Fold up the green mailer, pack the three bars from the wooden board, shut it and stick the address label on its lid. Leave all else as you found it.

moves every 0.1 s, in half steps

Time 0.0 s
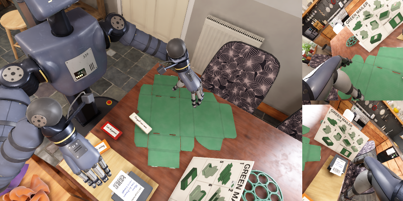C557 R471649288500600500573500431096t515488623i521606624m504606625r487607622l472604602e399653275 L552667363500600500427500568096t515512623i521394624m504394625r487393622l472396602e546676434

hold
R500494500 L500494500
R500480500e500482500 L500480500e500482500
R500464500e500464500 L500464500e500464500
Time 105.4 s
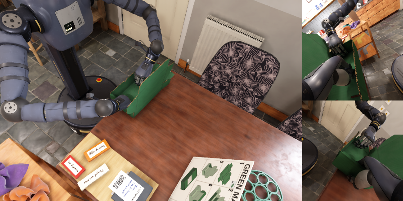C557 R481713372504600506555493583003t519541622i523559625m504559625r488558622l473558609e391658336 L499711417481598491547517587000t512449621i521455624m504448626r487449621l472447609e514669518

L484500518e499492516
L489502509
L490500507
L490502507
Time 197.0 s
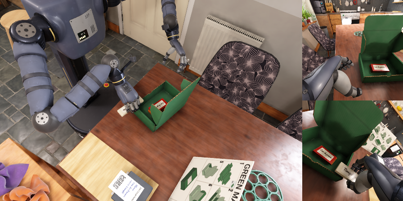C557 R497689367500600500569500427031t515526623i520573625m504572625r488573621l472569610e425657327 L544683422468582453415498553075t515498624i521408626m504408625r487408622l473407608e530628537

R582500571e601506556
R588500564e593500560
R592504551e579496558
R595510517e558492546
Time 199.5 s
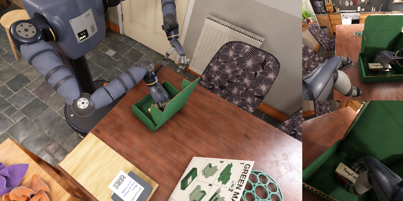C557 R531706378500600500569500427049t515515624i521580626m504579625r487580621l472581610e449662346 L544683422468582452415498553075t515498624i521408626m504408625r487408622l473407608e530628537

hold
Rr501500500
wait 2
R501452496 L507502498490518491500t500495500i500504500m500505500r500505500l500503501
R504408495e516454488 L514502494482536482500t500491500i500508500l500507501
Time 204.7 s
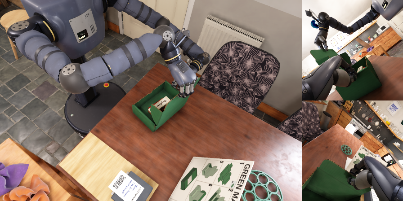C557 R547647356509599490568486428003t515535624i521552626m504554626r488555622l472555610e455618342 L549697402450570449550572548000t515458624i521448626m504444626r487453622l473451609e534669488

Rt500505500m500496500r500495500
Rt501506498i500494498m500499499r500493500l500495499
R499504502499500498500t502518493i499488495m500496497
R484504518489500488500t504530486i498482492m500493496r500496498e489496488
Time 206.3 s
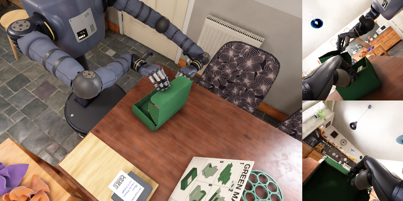C557 R532664373560549436533413464009t515531625i522554627m504556626r488552622l472554610e460631347 L549697402450570449550572548000t515458624i521448626m503444626r487453622l473451609e534669488

R502564501t500497499i500506499m500504499r500509500l499509500e490574499
R504544499t500490499i500517498m501508498r500517501l499517500e492550500
R502514499503500505500t500497500i500513499m500507500r500507500l500508499e493520496
R493470509513500514500t500492500i499513498m500513500r500509500l500510499e486504484
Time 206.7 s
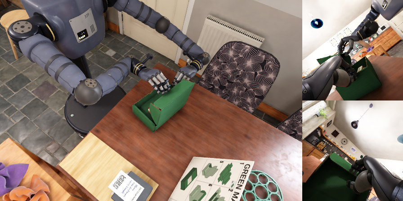C557 R531670374558552437536415462026t515526624i522568625m504565625r488565622l472566610e458641347 L549697402450570449550572548000t515458624i521448626m503444626r487453622l473451609e534669488

R485438516526500524500t500497500i499503500m500510500l501505499
R488426511535500531500t500488500i499509500m500517498r500513500l500512500
R498428501536500535500t500494500i500503501m500510499r500507500l501506500
R506438493538500536500t500490500i500509500m500509500r500511500l501509500
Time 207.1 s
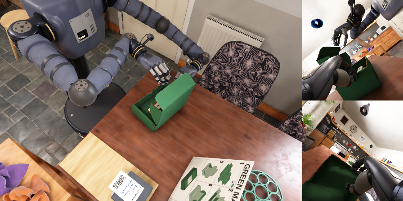C557 R528655377543578454553437443047t515517624i521575625m504582624r487576622l473577610e455637343 L549697402450570449550572548000t515458624i521448626m503444626r487453622l473451609e534669488

R515448485538500536500t500495500m500501501l500507500e498466493
R524460476538500536500i500505500m500499501e496452491 Le499500502
R532472469538498536500m500497501r500501500e494442492 Le498498499
R538482461538500536500e493440494
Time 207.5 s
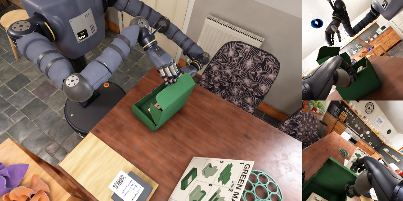C557 R532648373519596479566472430054t515512624i521581625m504581625r487582622l472583610e455627341 L549697402450570449550572548000t515458624i521448626m503444626r487453622l473451609e534669489

R542490454538500536500t500502500m500501500l500499500e499454502
R545494451538500534500t500501500i500499500m500499500
R548500449538500534500t500501500m499500500r500499500
R547502451534500533500t500505500i500497500m500498500
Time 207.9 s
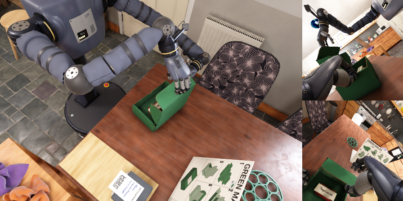C557 R541646363492599508568511427053t515513624i521580625m504581625r487581622l473582610e457621344 L549697402450570449550572548000t515458624i521448626m503444626r487453622l473451609e534669489

R544504456531500530500t500501500i500499500m500499500
R532504468523500521500
R515504484
R504504493
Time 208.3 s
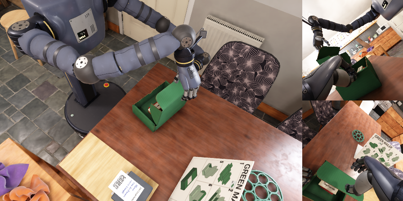C557 R545646359480596521566529431051t515514624i521579625m504580625r487581622l473582610e463618352 L549697402450570449550572548000t515458624i521448626m503444626r487453622l473451609e534669489

hold
R504504495500502500500
hold
hold
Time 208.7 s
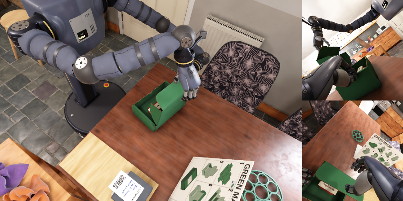C557 R545646359480596521565529430051t515514624i521579625m504580625r487581622l473582610e463618352 L549697402450570449550572548000t515458624i521448626m503444626r487453622l473451609e534669489

R499526502498498499500
R497548503499498498500
R498558501502500501500
R501556498505500505500
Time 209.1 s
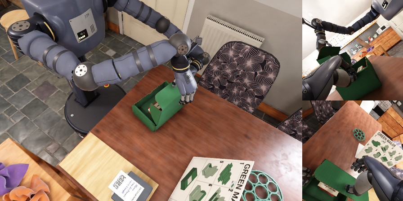C557 R544655360480596521566529430051t515514624i521579625m504580625r487581622l473582610e462623349 L549697402450570449550572548000t515458624i521448626m503444626r487453622l473451609e534669489

R502556499508500509500
R504554499508500509500t500504500i500496500m500496500r500495500l500498500
R502536499508500509500t501506500i500498500m500499500l500495500
R497516503507500506500t502515498i500494499m500497499r500495500l500495500
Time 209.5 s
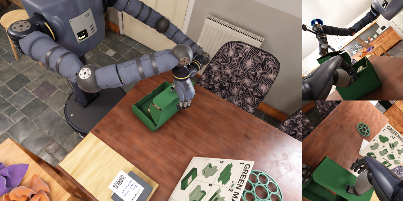C557 R544663360474593527564537432048t514515624i521577625m504578625r488576622l473579610e463628351 L549697402450570449550572548000t515458624i521448626m503444626r487453622l473451609e534669489

R485508516493500494500t502518497i500493499m500497499r500497500l500495500e484508477
R473510530480500482500t501509499i500497500m500499500e463514454
R467512534476500476500t501501501m500499501r500497500l500497500
R467514534474500476500i500499500
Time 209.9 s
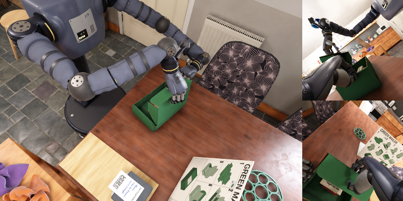C557 R538664366487598513568518429036t514524623i521573625m504576625r488573622l473575610e457630344 L549697402450570449550572548000t515458624i521448626m503444626r487453622l473451609e534669489

R470518531474500476500t501501500i500497500m500497500r500496500l500496500
R473522530474500476500t501503500m500497500r500496500
R473524528474500476500
R473524528474500476500t501501500r500499500
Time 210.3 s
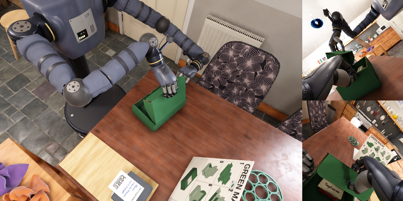C557 R532667372506600493568491428032t515525623i521571625m504573625r487570622l473571610e453633340 L549697402450570449550572548000t515458624i521448626m503444626r487453622l473451609e534669489

R476528526474500476500t501500500i500501500m500501500r500501500l500501500
R478532525474500476500t500499500m500501500
R478534525474500476500m500501500e506512508
R479534523474500476500t500499500m500499500e509512511
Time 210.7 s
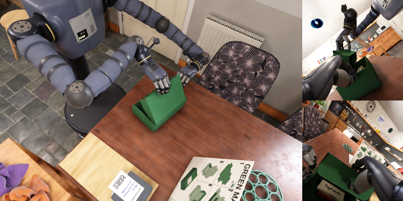C557 R528672378524593474564464432033t514525623i521573625m504574625r487571622l473572610e453636340 L549697402450570449550572548000t515458624i521448626m503444626r487453622l473451609e534669489

R479536521474500476500i500499500e512518516
R480540519474500476500i500499500e515524521
R482542518474500474500r500499500e518526526
R484544520476500474500e525510530
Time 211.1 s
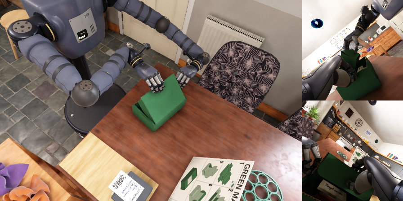C557 R523679382541580457555440442033t514525623i521572625m504573625r487571622l473572610e456641344 L549697402450570449550572548000t515458624i521448626m503444626r487453622l473451609e534669489

R487544523477498479500e553442557
R491542518478498481500e575380594 Le499500498
R495528503482502482500e565386602
R500512494t502501501e532442563
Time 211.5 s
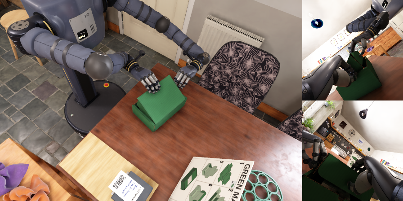C557 R521685385552567446546426452034t513524623i521572625m504573625r487571622l473572610e469623361 L549697402450570449550572548000t515458624i521448626m503444626r487453622l473451609e534669488

Rt503501501
R503502490
hold
Rt502501500
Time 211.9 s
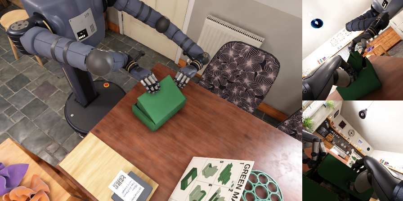C557 R521685385551567446546426451033t515524624i521572625m504573625r487571622l473572610e470621363 L549697402450570449550572548000t514458624i521448626m503444626r487453622l473451609e534668489

R503512497496500499500t501500500i500501500m500501500r500501500l500501500e506496514
R496526501493500494500e521490552
R493530504498500499500t501493500i500506500m500506500r500506500l500507500e518488547
R495520505516502515500t501489501i500507500m500506500r500510499l500509500e495494488
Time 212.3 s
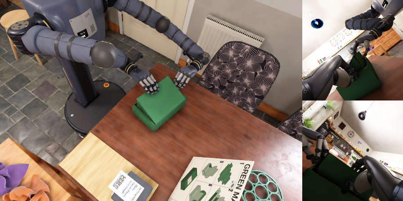C557 R519689386551567446547426452040t516521624i521576625m504577625r487575622l473577610e472619370 L549697402450569448550572548000t514458624i521448626m503444626r487453622l473451609e534669489

R493512504530502527500t501488501i500508500m500506500r500511499l500508500e473508434
R493510504534500533500t501486500i500509500m500506500r500509499l500506500e463520419
R495516505532500532500t499493500i500507500m500505500l500506500e465526432
R495526505526500524500i500506500m499503500r500502500
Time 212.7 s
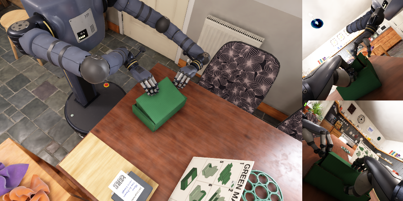C557 R517692389534587463559450437064t516508624i521587625m504587625r487586621l473587610e466622356 L549697402450570449550572548000t514458624i521448626m503444626r487453622l473451609e534669489

R495538503518498516500
R500542500510498509500i499500500
R501534498i500497500m500499500
R503520497i500496500l500501499
